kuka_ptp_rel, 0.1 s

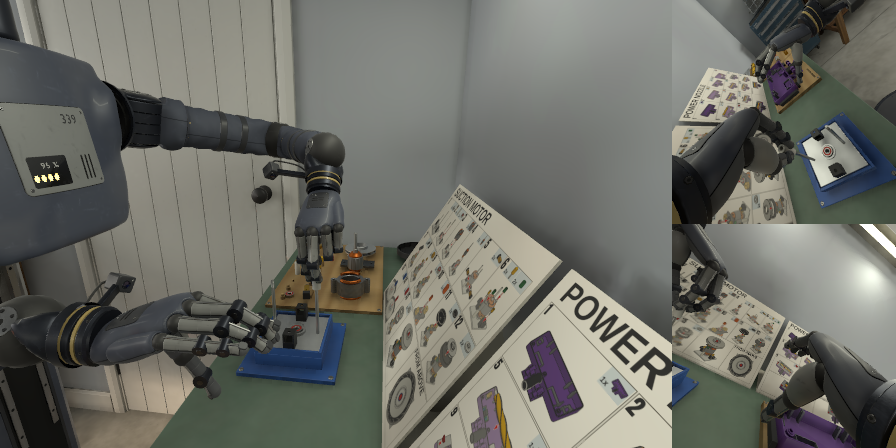R joints -30 12 -22 138 -50 -28 52, 413 -124 126, 76 11 -64, 65 -3 76, 96, tips 15 -12 123, 21 106 124, 4 106 125, -13 107 122, -28 104 102. L joints 77 48 -86 110 101 -52 -39, 461 79 141, 7 -7 -100, 2 100 -7, 3, tips 15 -37 124, 23 -52 124, 6 -58 125, -10 -42 56, -22 -42 51. Torso joints 752. Base. Camera 561 -421 372, -12 95 -28, 99 12 -1

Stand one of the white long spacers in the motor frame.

R: PTP_REL {A1 -0.05, A2 -0.01, A3 0.00, A4 0.03, A5 -0.04, A6 0.03, A7 0.01}
L: PTP_REL {A1 -1.22, A2 -0.23, A3 -0.34, A4 -0.50, A5 -0.80, A6 0.85, A7 -0.63}
L: GRIP(0.0)
